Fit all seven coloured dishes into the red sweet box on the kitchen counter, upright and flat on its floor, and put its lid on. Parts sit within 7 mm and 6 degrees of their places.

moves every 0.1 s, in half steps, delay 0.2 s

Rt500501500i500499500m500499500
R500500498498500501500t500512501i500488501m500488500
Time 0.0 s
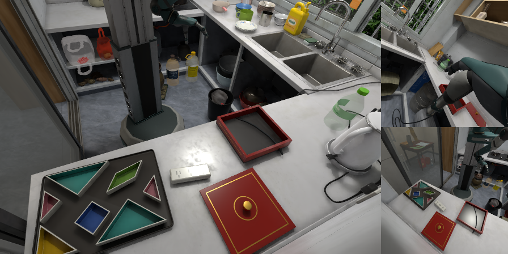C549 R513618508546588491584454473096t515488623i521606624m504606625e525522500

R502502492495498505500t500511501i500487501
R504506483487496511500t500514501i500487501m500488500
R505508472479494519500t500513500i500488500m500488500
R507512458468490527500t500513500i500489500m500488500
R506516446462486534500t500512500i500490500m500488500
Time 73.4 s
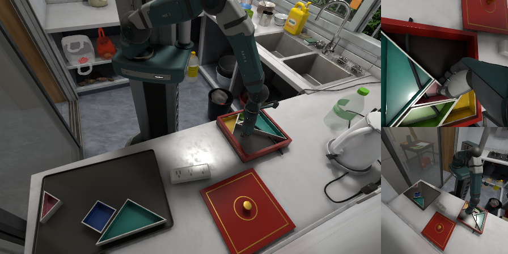C549 R577675405520580557473560425011t515534625i521560625m504559625e521545419

hold
Rm500502501
R500500500
R501500502m500503501
hold
R501500504500498500500
R502500507
R502500507
R502500507
R501500504500498500500
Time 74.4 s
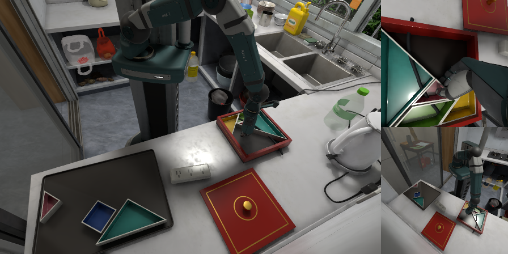C549 R577674405519580557474560425016t515531624i521562625m504563625e521545420

hold
Rm500499500
hold
Ri500499500
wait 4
R498476500
R499452498500502500500i500498500
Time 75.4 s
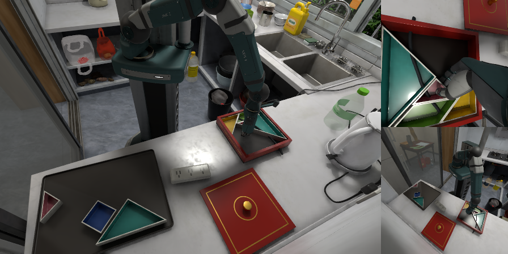C549 R577674406519580557475560424016t515531625i521563625m504563625e521545420

R497440495
R490446491500498500500i500499500
R462466478500482500500i500501500
R433488464500464500500
R411498454500454500500
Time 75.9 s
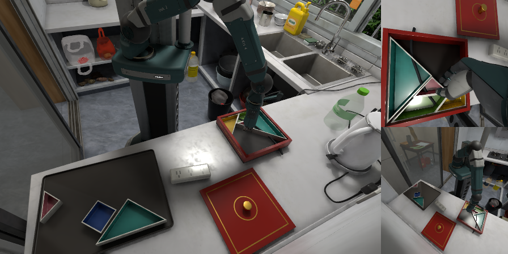C549 R575662405518580557476560424015t515531625i521561625m504563625e517537421

R399500449500450500500
R396500448500448500500
R396500448500448500500
R393498450500448500500
R393498450500450502500
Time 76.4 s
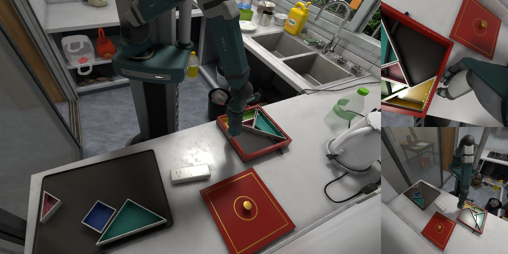C549 R549662392492580559511560421016t515531625i521562625m504563625e506530413

R395500450500450502500
R395500450500450502500
R393500450500450500500
R393500450500452500500
R395500452500452500500
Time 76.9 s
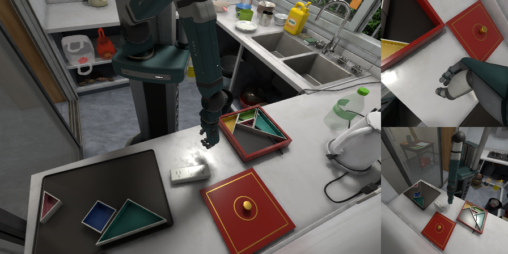C549 R519662378466580549546560434016t515531625i521562625m504563625e493526403

R395500452500452500500
R393498452502452500500
R393498452502454500500
R393498452500454500500
R393500452500452500500
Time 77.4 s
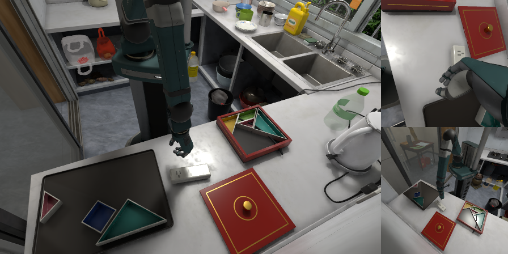C549 R489662364448580530569560460016t515531625i521562625m504563625e479524395

R391500451500452500500
R391498451500454500500
R391498451500454500500
R393500452500452500500
R393500452500452500500
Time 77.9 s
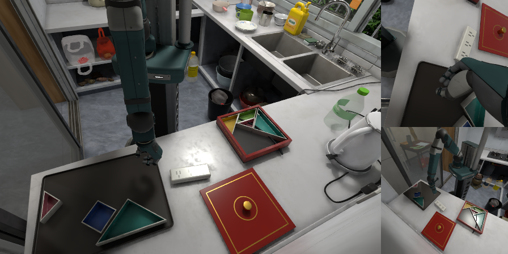C549 R459661350440580505580560493016t515531625i521562625m504563625e462525389

R391498451500452500500
R389498451498450500500
R389500451498450500500
R389500451500450500500
R389500451500448500500
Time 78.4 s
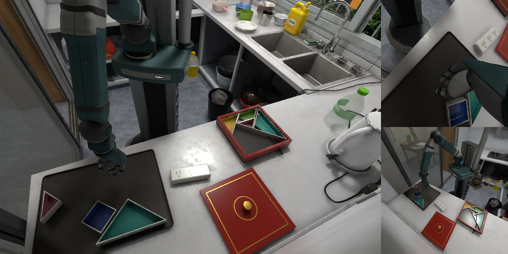C549 R429661336444580478575560528016t515531625i521562625m504563625e446528385

R389500451498448500500
R391500451498448501500
R406500457500456500500
R426500467500464500500
R452500477498476501500
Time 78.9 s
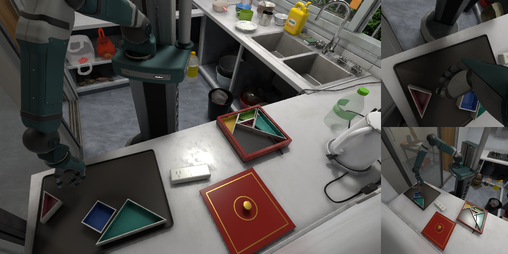C549 R400661323460580455553560559016t515531625i521562625m504563625e429535382

R470500486498486501500
R487500493
R497500497500498500500
hold
hold
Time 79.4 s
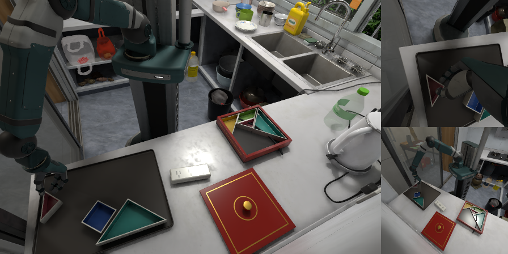C549 R391661318468580449543561567016t515531625i521562625m504563625e423540381

hold
R500510498
R502520499
R503530497
R501534496
R500538500
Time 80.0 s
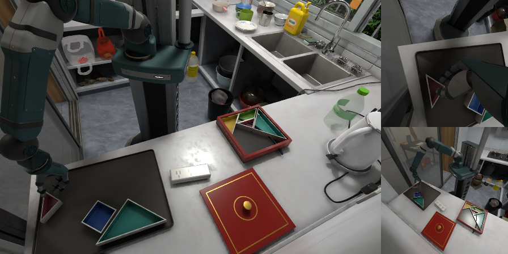C549 R391664318468580449543561567016t515531625i521562625m504563625e423541381

R500538500
R500534500
R500528500
R500518502
R500510502
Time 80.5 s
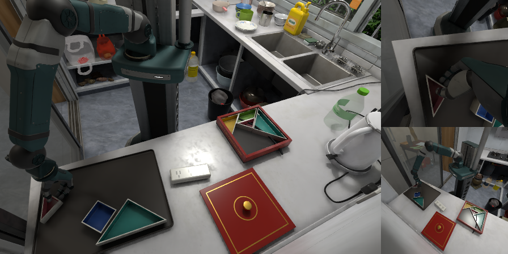C549 R391674317468580449543560567016t515531625i521562625m504563625e422548377

R500504500
hold
hold
Rt500505500i500495500m500496500
hold
Rt500505500i500495500m500496500
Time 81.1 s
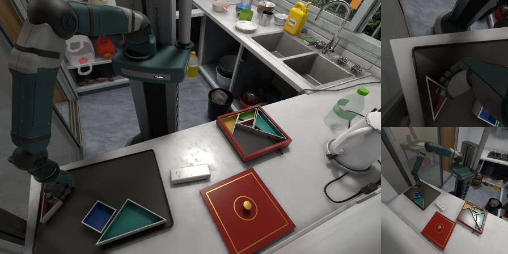C549 R391676317468580449543560567014t515532625i521561625m504561625e421550377

R500500500t500501500i500494500m500501500
Rm500501500
hold
Rt501506499i500498499m500498500
Ri500499499
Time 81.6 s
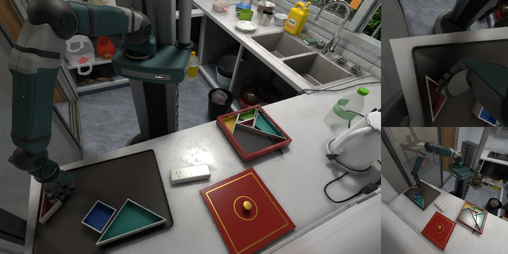C549 R391676317468580449543561567008t515534625i521555626m504560625e421550377

hold
Rt500504499i500497499m500498500
Rm500498499
hold
hold
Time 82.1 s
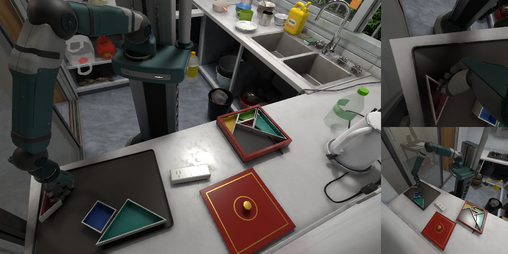C549 R391676317468580449543561567004t515538624i521555626m504558626e421550377

R500492500
R500480500
R500462500
R500446500
R502438500
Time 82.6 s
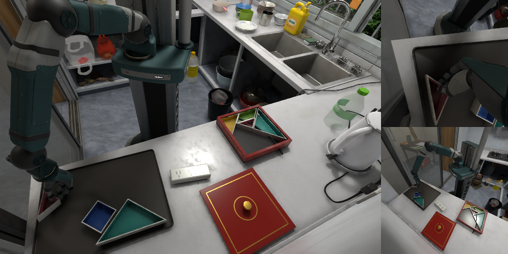C549 R391672317468580449543561567003t515538624i521555626m504557625e422547378

R509440504
R541456517500502500500
R577474530
R605488539500502500500
R619496545502504500500
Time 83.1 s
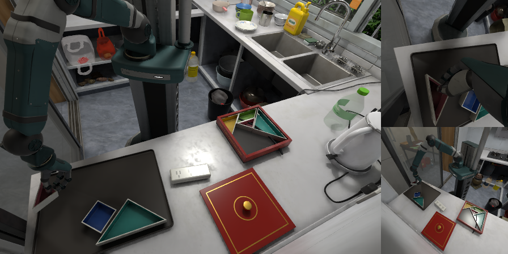C549 R400659321467579449543561566003t515538624i521555626m504557625e428535383

R622500548
R620500547500500500500
R620500547500496500500
R622502548
R622502548502494500500
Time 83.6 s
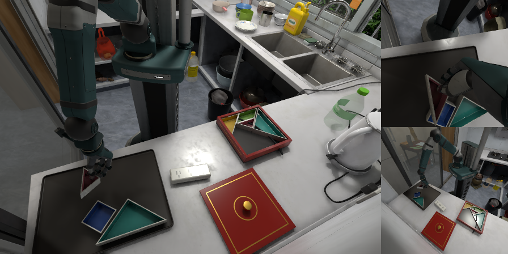C549 R429658332466579449544561566003t515538624i521555626m504557625e441527386

R622500548502492500500
R622500548500492500500
R622502548500490500500
R620500547500488500500
R620500547500488500500
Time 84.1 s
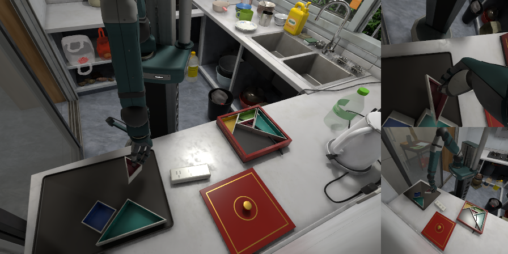C549 R465659346470580447540561569003t515538624i521555626m504557625e464521392

R622502548500488500500
R622502548500488500500
R622500548500490500500
R622500548500490500500
R622502546500490500500
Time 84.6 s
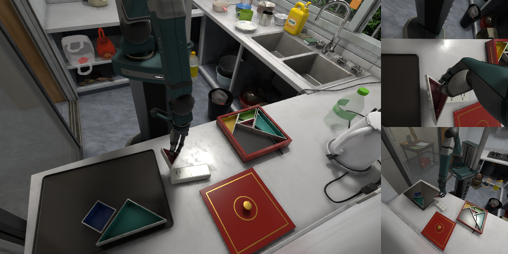C549 R498659359476580445533560573003t515538624i521555626m504557625e482521400

R622502546500492500500
R624500546500494500500
R622500546500494500500
R622502546
R624502546
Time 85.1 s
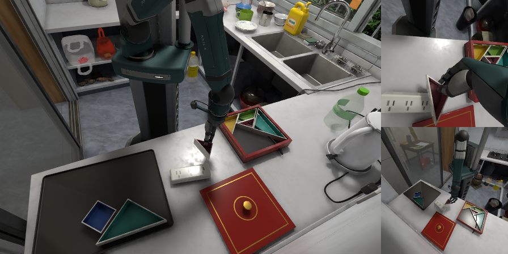C549 R528659371479580444528560575003t515538624i521555626m504557625e496524408

R624502548
R620502545500502500500
R604502539
R581502529499502498500
R555502520499502498500
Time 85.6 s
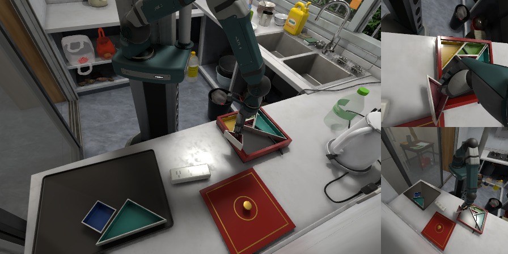C549 R560659383478580444527560575003t515538624i521555626m504557625e512534416

R534502513
R515500506
hold
hold
R500500500500502500500
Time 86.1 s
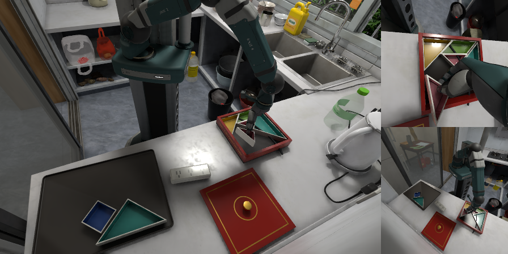C549 R571660387478580444529560575003t515538624i521555626m504557625e518540420

hold
hold
hold
R500502500500506500500
R500508500500512500500
R500514500500514500500
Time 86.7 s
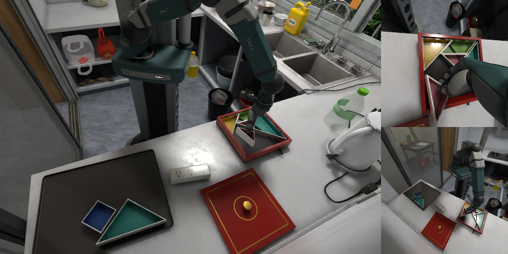C549 R571660387478580444529560574003t515538624i521555626m504557625e518540420

R502518500500512500500
R502524500
R500530500
R498530500
R498526500
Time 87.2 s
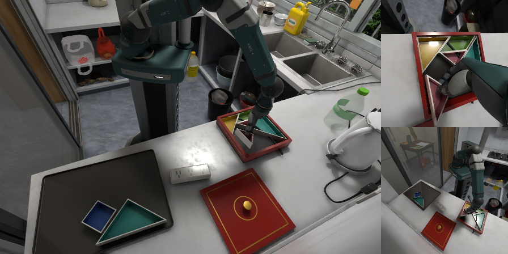C549 R571664387472580447536560571003t515538624i521555626m504557625e520543419

R500524500
R500522500
R500520502
R500514502
R500510500
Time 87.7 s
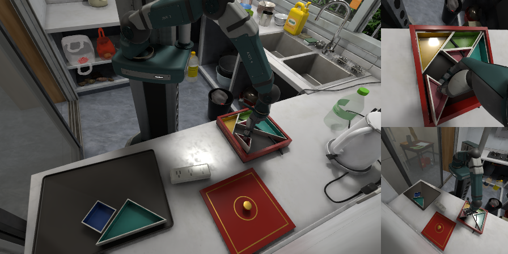C549 R571672387472580447536560571003t515538624i521555626m504557625e522548418

R498506500
R496504499
R494502499
R492502498
R494502499
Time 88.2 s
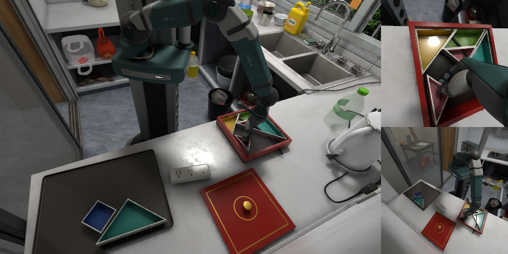C549 R570674387472580447536560571003t515538624i521555626m504557625e523550418

R496500499500502500500
R498500500
hold
hold
Rt500502500m500499500
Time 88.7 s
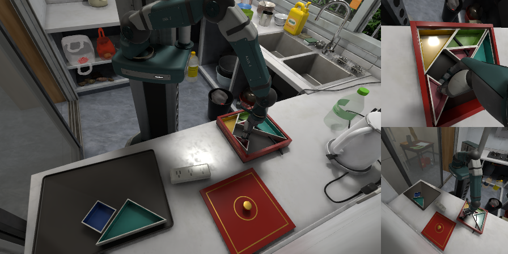C549 R569675387472580447537560571003t515538624i521555626m504557625e522550417

Rt500501500i500499500
Rt500499500i500501500m500501500
Rt500497500i500503500m500504500
Rt500495500i500505500m500506500
Rt500494499i500509499m500506500
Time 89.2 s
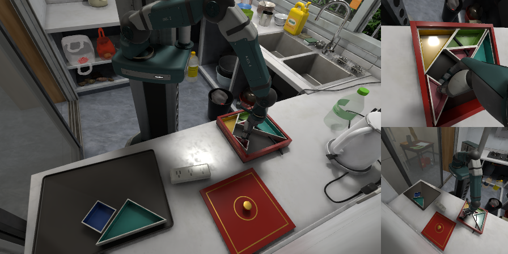C549 R569675387472580447537560571004t515537625i521555626m504557625e522550417

Rt500494499i500506499m500503500
Rt500497500i500503500m500502501
Rt500499500m500502501
hold
R499500498m500503501
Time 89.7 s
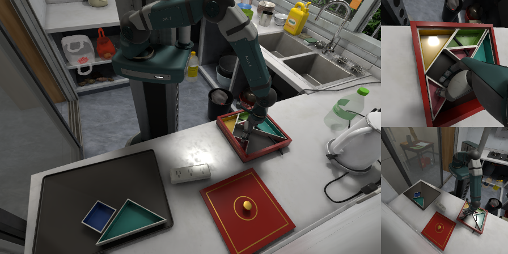C549 R569675387472580447537560571017t515530624i521563625m504561625e522550417

Rt500501500
R497500495
R497500495m500502501
R496500493500502500500
R496502493
R496502491500502500500
R496502493
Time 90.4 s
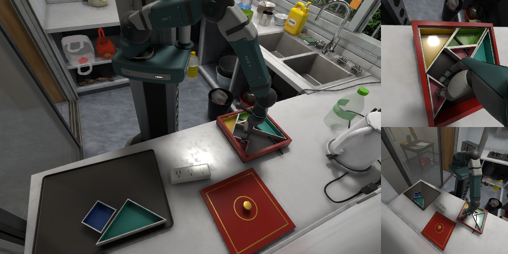C549 R569674386472580447537560571018t515531624i521563626m504564626e522549417

Rm500499500
Rm500498500
Rm500497500
R499498498m500497499
R498478500
R500456502m500496499
R501444504m500497499
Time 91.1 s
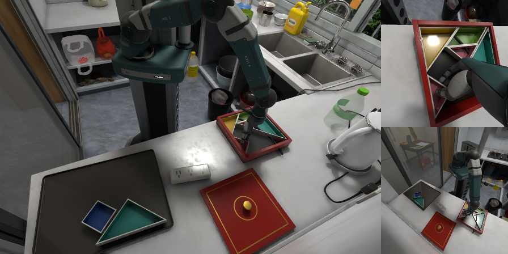C549 R568674385471580447538560570018t515531624i521563626m504564626e522549416

R493448502500498500500
R463468482500496500500m500501500
R427488461500494500500
R401498444500494500500
R390498437500494500500
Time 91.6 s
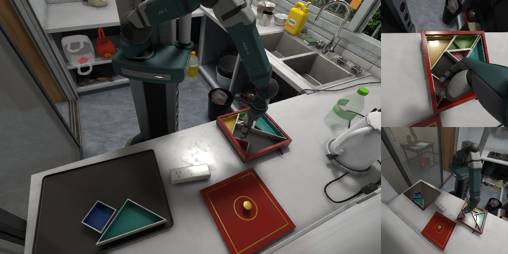C549 R560662381473580446536560571016t515531624i521563626m504562625e515538415

R386498436
R384498435500496500500
R384500435
R384500435
R384500435
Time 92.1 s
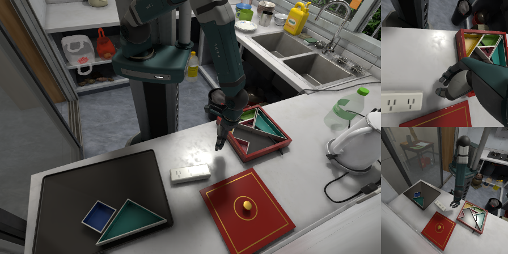C549 R530662364476580445533560572017t515531624i521563626m504563625e500530404

R384500435
R387498434502502500500
R387498434
R386500436500502500500
R386500436
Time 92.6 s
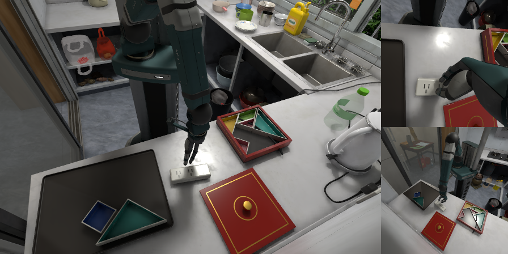C549 R499662347475580445533560573017t515531624i521563626m504563625e483528393

R387498434500502500500
R385498433
R385500433
R385500433
R385500433498498500500
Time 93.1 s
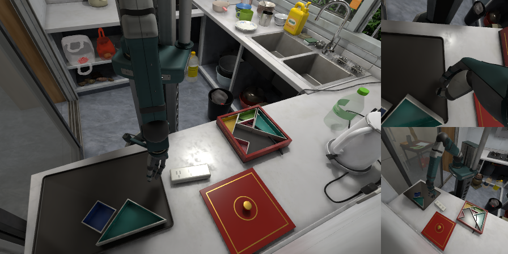C549 R471662331474580446534560572017t515531624i521563626m504563625e468529386

R389500434
R405502445500498500500
R425502456500496500500
R450500469
R470500482
